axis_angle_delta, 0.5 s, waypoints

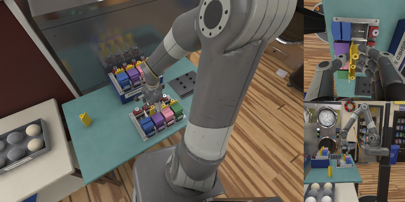R 429 24 1007, -3 -1 -100, 96 27 -3, 24, tips 0 -24 176, 30 18 177, 0 23 179, -30 18 178. Base. Head -14 56. Camera 10 139 1704, 54 -14 -83, -25 -97 0

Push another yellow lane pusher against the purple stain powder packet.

position: -0.6 -0.3 -0.3; rotation: 0.77 -0.57 -0.29 0.6; gripper: 0.9; thumb: 0.0 0.4 -0.1; index: 0.0 0.0 0.0; middle: 0.0 -0.7 -0.2; ring: 0.0 0.0 0.0
base: 0.0 0.0 0.0
